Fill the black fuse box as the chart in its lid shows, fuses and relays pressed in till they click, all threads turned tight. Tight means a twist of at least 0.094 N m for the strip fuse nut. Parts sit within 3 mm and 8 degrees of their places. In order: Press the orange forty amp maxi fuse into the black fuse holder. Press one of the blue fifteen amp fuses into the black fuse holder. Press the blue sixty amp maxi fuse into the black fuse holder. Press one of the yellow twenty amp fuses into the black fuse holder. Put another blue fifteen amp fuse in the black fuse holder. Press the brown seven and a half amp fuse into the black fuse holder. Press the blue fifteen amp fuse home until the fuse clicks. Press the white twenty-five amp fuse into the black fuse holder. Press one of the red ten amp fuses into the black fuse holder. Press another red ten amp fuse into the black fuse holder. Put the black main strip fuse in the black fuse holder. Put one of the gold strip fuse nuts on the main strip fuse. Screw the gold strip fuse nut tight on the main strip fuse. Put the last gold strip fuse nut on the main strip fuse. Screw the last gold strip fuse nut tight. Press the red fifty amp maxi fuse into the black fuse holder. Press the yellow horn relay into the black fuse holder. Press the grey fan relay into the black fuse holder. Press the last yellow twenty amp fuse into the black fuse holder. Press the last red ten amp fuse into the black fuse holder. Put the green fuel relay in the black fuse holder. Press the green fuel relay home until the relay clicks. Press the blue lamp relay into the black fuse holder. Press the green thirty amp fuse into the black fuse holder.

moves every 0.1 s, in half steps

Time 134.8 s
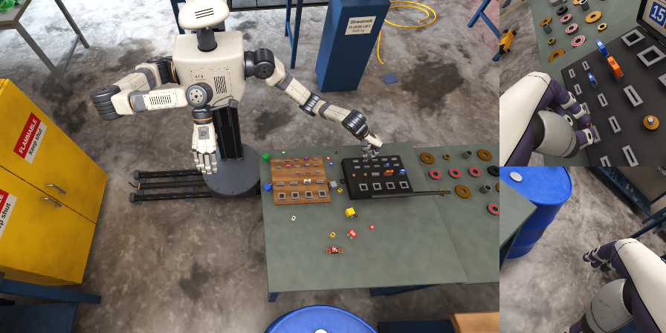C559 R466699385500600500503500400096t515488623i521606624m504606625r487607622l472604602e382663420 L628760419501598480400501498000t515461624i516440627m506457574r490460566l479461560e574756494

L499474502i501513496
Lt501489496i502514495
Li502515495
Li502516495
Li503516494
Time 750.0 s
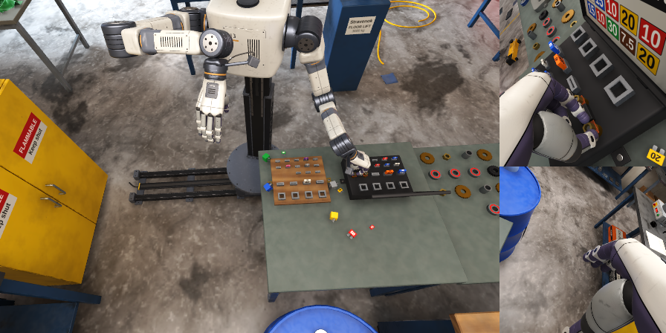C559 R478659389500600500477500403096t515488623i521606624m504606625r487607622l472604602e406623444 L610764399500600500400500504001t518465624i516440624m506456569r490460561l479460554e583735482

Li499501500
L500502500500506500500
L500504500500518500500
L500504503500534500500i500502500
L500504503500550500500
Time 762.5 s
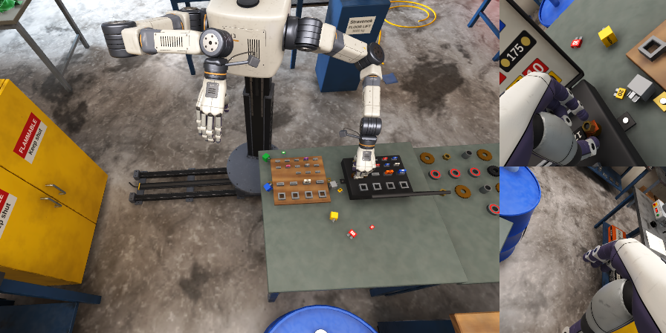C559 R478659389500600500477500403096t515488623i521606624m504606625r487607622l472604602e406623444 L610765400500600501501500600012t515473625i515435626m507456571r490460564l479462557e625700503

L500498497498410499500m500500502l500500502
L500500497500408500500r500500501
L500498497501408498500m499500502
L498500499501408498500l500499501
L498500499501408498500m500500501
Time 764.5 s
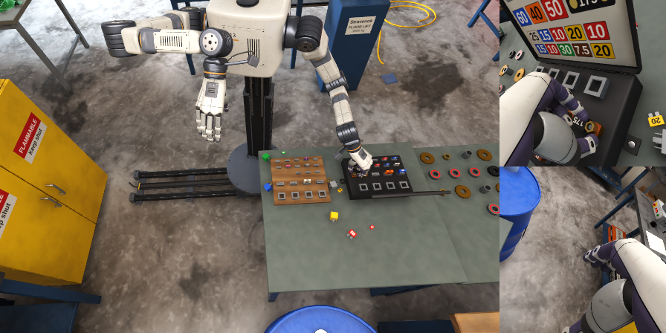C559 R477659389500600500477500403096t515488623i521606624m504606625r487607622l472604602e406623444 L611764400501600500425500567009t515471624i515436625m507456574r490460566l479461559e599726499

L498508499502528501500t500496500i500503500
L500508500502516501500i500504500
Lt500496500
Lt500496500i501504500
L496508502502506501500t500501500i501505500
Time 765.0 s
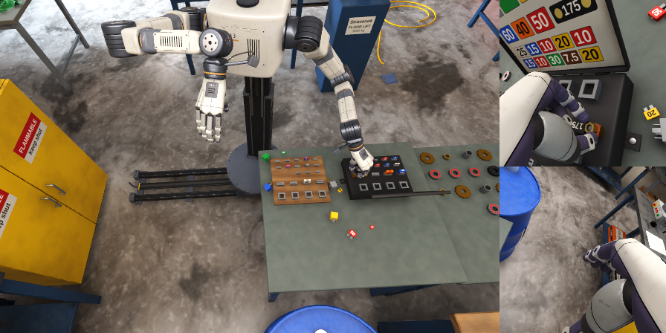C559 R477659389500600500477500403096t515488623i521606624m504606625r487607622l472604602e406623444 L611764399501600500435501576005t515467624i515438626m507456574r490460566l479461559e604723501

L496508502502524501500
L499508502502544501500i501506500
L500508503503562503500i501507500
L502504501502576501500t501495499i501506498
L499502502500582503500t501490498i502511496m500500498r500500498l500500498
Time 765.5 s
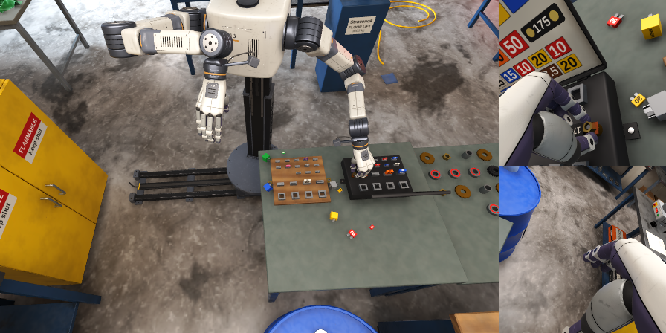C559 R478659389500600500477500403096t515488623i521606624m504606625r487607622l472604602e406623444 L611765399501600501473499596004t515468624i516441627m507456574r490460566l479461559e616711505

L497500503499584502500t501490497i502511495m500500497r500500497
L497500503499578502500t500489497i502515495m500500497r500500497l501500497
L497500503502572501500t501489497i502516494m500500497r500500497
L499498502500562500500t502489497i503518494m500500497r500500497l501499498
L499498502499550502500t502488496i503519493m500500497r500500497l500499498
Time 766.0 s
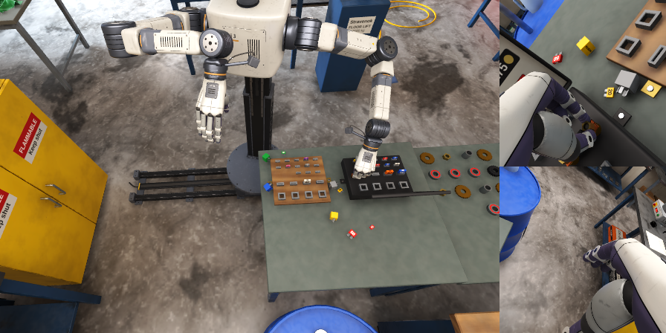C559 R478659388500600500477500403096t515488623i521606624m504606625r487607622l472604602e406623444 L611765399501600501539499592001t515464624i516441626m507456570r490460562l479461556e634684495

L499500502499534502500t501486496i503519493m500500497r500500497l500500498
L500500503500518500500t500486495l500500498
Lt500493498i502509497m500500499r500500499l500500499
Lt499501500i501500500m500500502r500500501l500500501
L500500503500498500500t499503500i500498500m500500502
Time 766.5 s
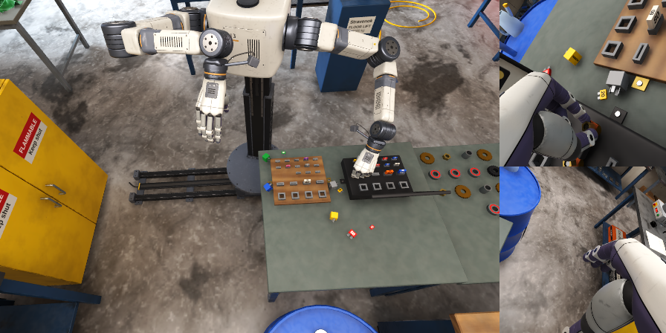C559 R478659389500600500477500403096t515488623i521606624m504606625r487607622l472604602e406623444 L611765399501600500553499585001t517464624i516440626m507456567r490460559l478460554e634684492

Lt499505500i499496500
L500500500500484500500t499507500i499495499m500500502r500500502l501500502
L500498500500462500500t499506500l501500503e490522528
L498496499500444500500t499502500i500498499m500500502r500500502l500501504e468564551
L498496499500432500500i500501500m499500502r500500502e449594559
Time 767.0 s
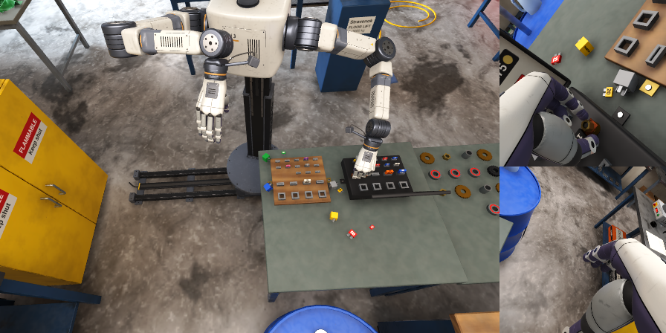C559 R478659389500600500477500403096t515488623i521606624m504606625r487607622l472604602e406623444 L610765400500600501531499595011t516471624i515435625m507456571r490460562l479461557e631689498

L498496499498424499500i500501500r500500502l500500502
L501498498498418499500m500500502r500500502
L503498497498412499500r500500502
L501500498501406498500m500500502
L498500499501406498500
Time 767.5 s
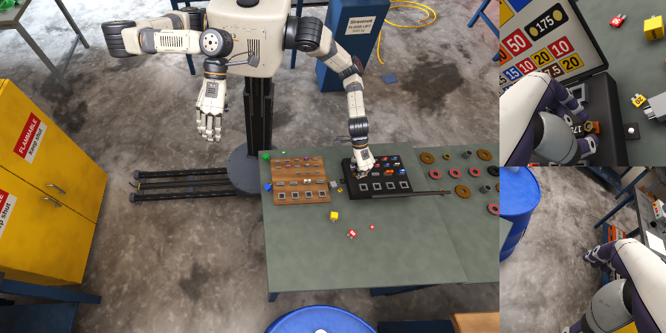C559 R478659389500600500477500403096t515488623i521606624m504606625r487607622l472604602e406623444 L611764400500600500456500590010t515471624i515435626m506456573r490460565l479461559e610717504

L498500499501408498500
L500500500501408498500
L502500501501406498500
L500502500501414498500
L500502500501430498500i500501500e447524435
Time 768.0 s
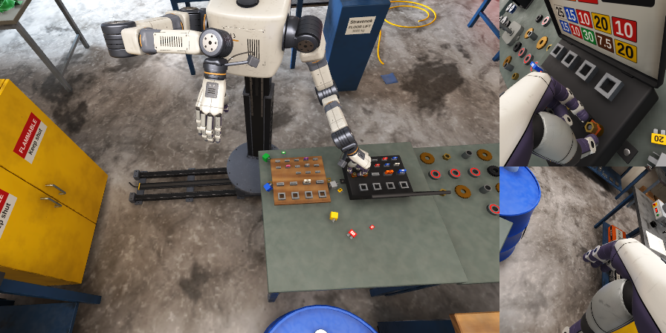C559 R477659389500600500477500403096t515488623i521606624m504606625r487607622l472604602e406623444 L610764400500600500404500527010t515471624i515436625m506456574r490460566l479461559e586734488

L500502500501450498500
L502502501501474498500
Li499500500
hold
L500502500
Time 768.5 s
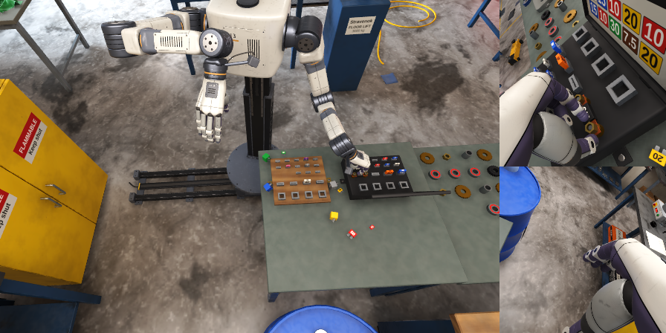C559 R478659389500600500477500403096t515488623i521606624m504606625r487607622l472604602e406623444 L610764400501600500400501503009t515471624i515436625m506456574r490460566l479461559e582736482

hold
hold
L501502498502506501500
L501504498502518501500
L501504498499534502500i500499500
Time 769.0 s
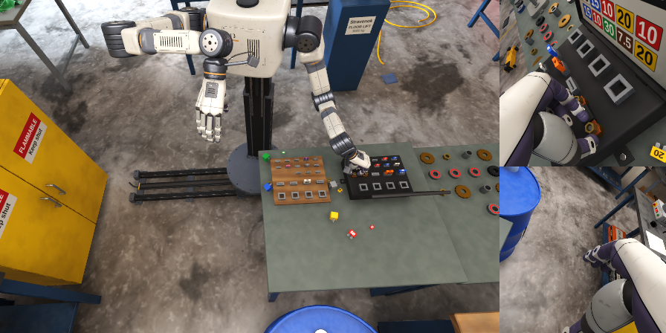C559 R477659389500600500477500403096t515488623i521606624m504606625r487607622l472604602e406623444 L610764400500600501401500512009t515471624i515436625m506456574r490460566l479461559e583736483

L500504500499548502500i499499500
L500506500500558503500e550478552
L500506497500562503500i499499500
L500508497500562503500
L497508497499560502500i499498500
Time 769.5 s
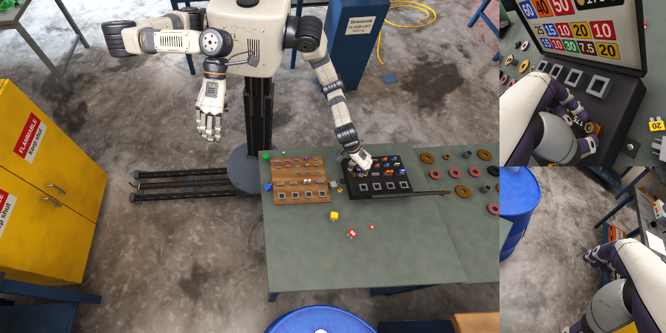C559 R477659389500600500477500403096t515488623i521606624m504606625r487607622l472604602e406623444 L611764399500600500420500560009t515471624i515437625m506456574r490460566l479461559e595730495

L498508499499550502500
L498506499500536503500
L498506499500522503500t500496501i500502501
Lt500496500i500499500m500501500e515486507
L500500500500504500500t500496500i500499500
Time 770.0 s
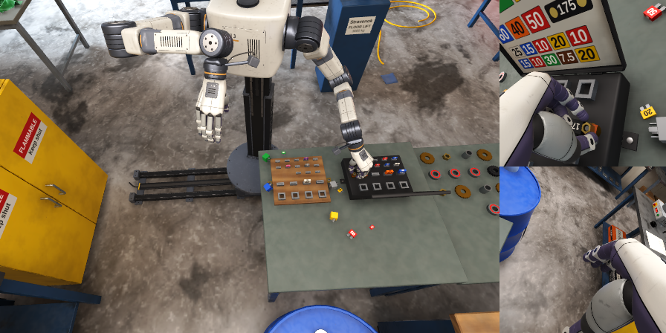C559 R478659389500600500477500403096t515488623i521606624m504606625r487607622l472604602e406623444 L610765399499600500437499577007t515468625i515436626m506456574r490460566l479461559e602724501

L499500502500504500500t500495500
L500500500500520500500
L500500500500544500500t500496500
L503500500500570500500t500497499i500503500
L503500500500592500500t500492497i501509498m500500498r500499498l500500498
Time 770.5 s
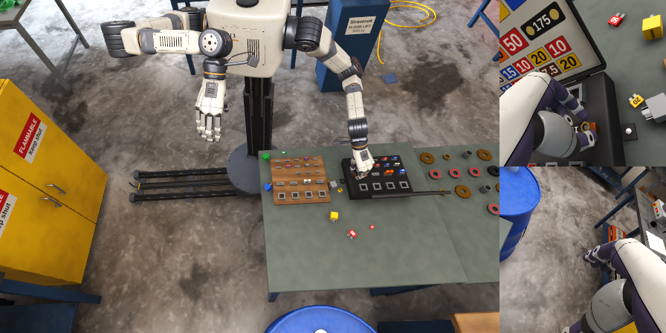C559 R477659389500600500477500403096t515488623i521606624m504606625r487607622l472604602e406623444 L610765399500600501471499596003t516464625i515436625m506457574r490460565l479461559e611715504

L503500500499596502500t501486495i502514496m500500497r500500497
L503500500499588502500t500485494i502514495m500500497r500500497l501500497
L503498497499580502500t499484494i502514495m500500497r500500497e568394450
L503498497500570500500m500500497r500500497l501499498
L504498495499558502500m500500497r500500497l500500498
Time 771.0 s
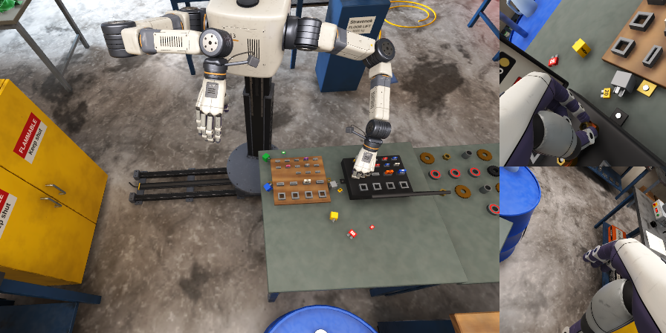C559 R477659389500600500477500403096t515488623i521606624m504606625r487607622l472604602e406623444 L610765400500600502544498590000t518462624i516441624m506456569r490460561l479460555e632688496

L504498495499538502500i502512496m500500497r500500497l500500498
L501498496499518502500t499487495i502510496l500500498
L501498496t499495498i501504499m500501500r500499500l500499500
L502498494500500500500t500501500i500499500m500500502r500500502l500500501
L501498496498498499500t500503500i500497500
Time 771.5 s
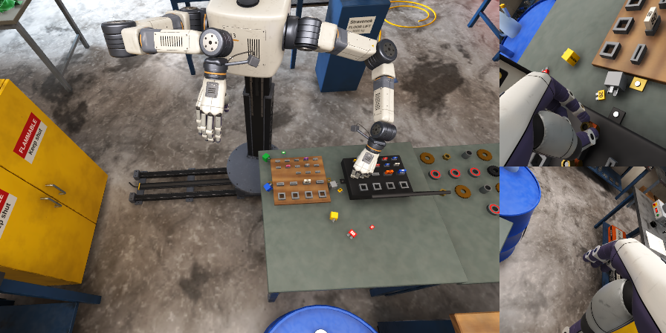C559 R478659389500600500477500403096t515488623i521606624m504606625r487607622l472604602e406623444 L610765399500600501554499584001t519464624i516440624m506457569r491460560l479460554e633687493

L501498496498494499500i499497500
L501498498500476500500
L500498500500456500500i500501500
L499498502500442500500i500502500e477544540
L500498500500432500500t499499500e452586551
